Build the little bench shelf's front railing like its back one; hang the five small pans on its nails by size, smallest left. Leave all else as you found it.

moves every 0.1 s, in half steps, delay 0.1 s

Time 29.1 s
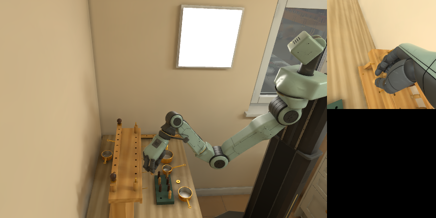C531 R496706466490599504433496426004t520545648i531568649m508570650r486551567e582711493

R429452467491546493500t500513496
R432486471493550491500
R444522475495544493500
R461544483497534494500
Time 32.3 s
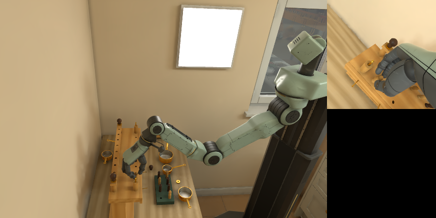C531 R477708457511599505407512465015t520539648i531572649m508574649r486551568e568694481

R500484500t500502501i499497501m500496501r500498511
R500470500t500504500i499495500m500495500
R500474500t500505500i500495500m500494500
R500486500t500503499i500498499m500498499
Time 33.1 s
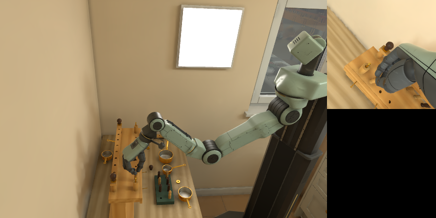C531 R477703457511599505407512465000t520547647i530566649m508567649r486549579e566692481

R500512500t500497501i500501501m500501501r500500501
R500518500t500502500i500499500m500499500r500500499
R500518502t500496501i500501501m500502501r500500497
R502516502t499496502i501502501m500503502r500500501
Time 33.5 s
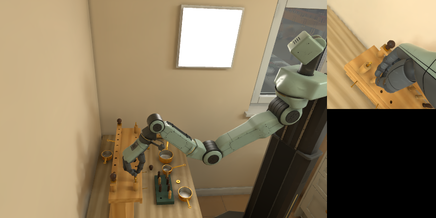C531 R477705457511599505407512465000t520548647i530565649m508564648r486549578e567693481

R502516500i501503501m500505503
Rt499497501
Rt500500499i500501500m501508504
Rm501509505
R500508498t500501500m501510506
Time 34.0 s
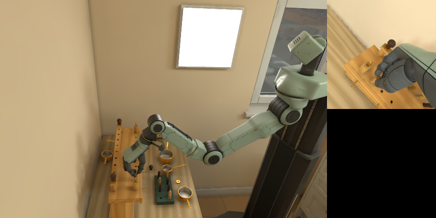C531 R477706457511599505407511465002t519543649i531568650m508563647r486549579e568694481

R500492498m501511506
R500476500t500498500i500502500m501514506
R500464512500504498500t500495500i500506500m501516503
R504460532500508498500t500491500i500509500m500508499
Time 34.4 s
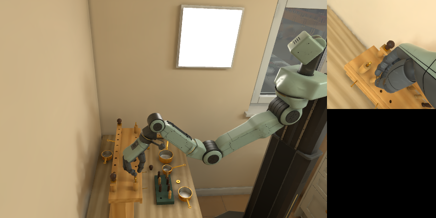C531 R477704457511599505407512465007t519544649i531568650m509573652r486549579e567692481

R510472563502518500500t500490500i500510500m499504497
R518488588504528499500m499500497
R524504604504536498500
R530516605504540498500
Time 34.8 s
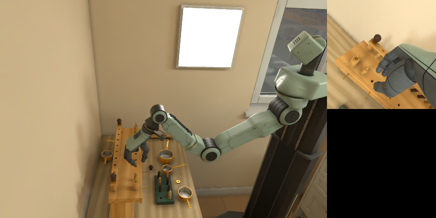C531 R480698470512599504403513478027t519533649i531579650m508581650r486549579e566692486

R539528602502544500500
R547540597502548502500
R551556584503550506500
R556570571503552508500
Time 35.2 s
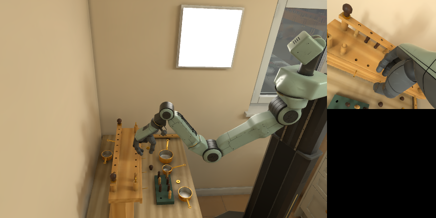C531 R488704492513599501401512511029t519532649i531580650m508581650r486549579e573702494

R556584555501548510500
R552594544502542512500
R545600537504536512500
R537604536503530508500
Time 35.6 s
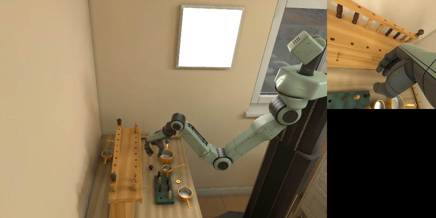C531 R499721505504600498411505546029t519532649i531580650m508581650r486549579e591718496

R527604535502522504500
R519602534504516501500
R510590527504510499500
R506576515502506500500
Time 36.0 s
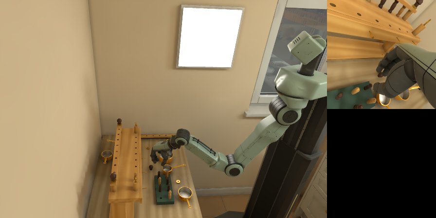C531 R505744513500600499421500561029t519532649i531580650m508581650r486549579e608727496

R503556506
R500538500
R500518498
hold
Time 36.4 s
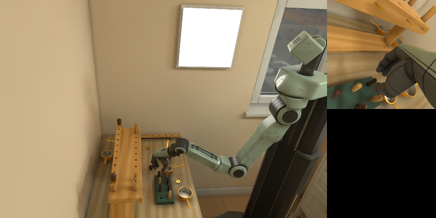C531 R506756516500600500423500563029t519532649i531580650m508581650r486549579e613730496

R500500500
hold
R500502500
R500512500
R500526500
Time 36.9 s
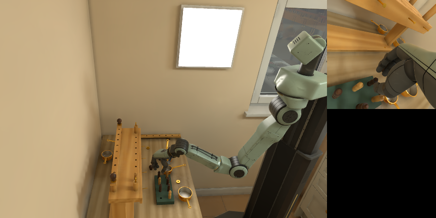C531 R506758515500600500422500563029t519532649i531580650m508581650r486549579e613730496

R500534500
R500536500t500502500i500498500m500499500
R500532500t500506500i500494500m500495500
R502526500498500500500t500509500i500491500m500492500
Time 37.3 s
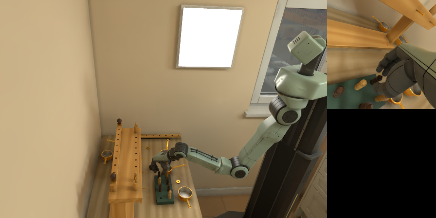C531 R506765515500600500422500563028t519533649i531580650m508580650r486549579e615730496

R502514500t500510500i500494500m500490500
Rt500504500i500494500m500495500
Rt500504500i500496500m500495500
Rt501510497i499494498m500496498r500500499
